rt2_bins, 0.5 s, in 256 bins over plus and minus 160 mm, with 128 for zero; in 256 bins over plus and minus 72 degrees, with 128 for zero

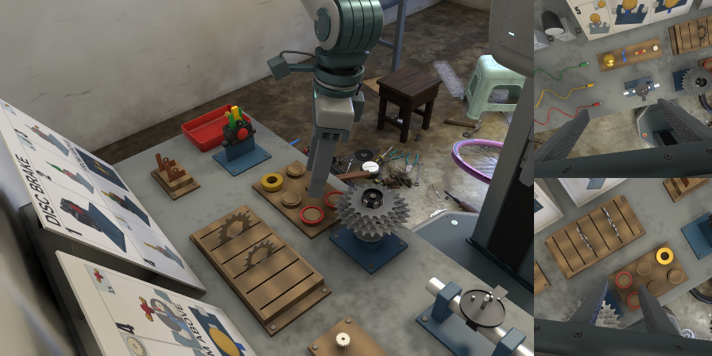R 618 -32 951, 16 -7 -98, -54 -84 -3, 57. L 589 343 1163, 0 0 -100, 0 -100 0, 128. Base. Camera 926 420 1430, -33 -68 -66, -86 50 -8

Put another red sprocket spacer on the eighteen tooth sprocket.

0 129 127 98 132 137 123 142 128 128 128 128 128 128 0 128 128 128
